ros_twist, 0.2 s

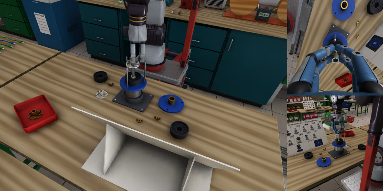R 661 75 225, 0 0 -100, 87 50 0, 0, tips 19 -7 146, 18 6 146, -18 16 147, -18 -14 147. Base. Camera 1255 375 611, -68 -31 -66, -43 90 3

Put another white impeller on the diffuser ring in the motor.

twist: {linear: {x: 0.001, y: 0.000, z: -0.004}, angular: {x: 0.00, y: 0.00, z: 0.00}}
gripper: {position: 0.000}
thumb: {thumb_x: 0.000, thumb_y: 0.000, thumb_z: 0.000}
index: {index_x: 0.000, index_y: 0.000, index_z: 0.000}
middle: {middle_x: 0.000, middle_y: 0.000, middle_z: 0.000}
ring: {ring_x: 0.000, ring_y: 0.000, ring_z: 0.000}
cmd_vel: {linear: {x: 0.000, y: 0.000}, angular: {z: 0.00}}
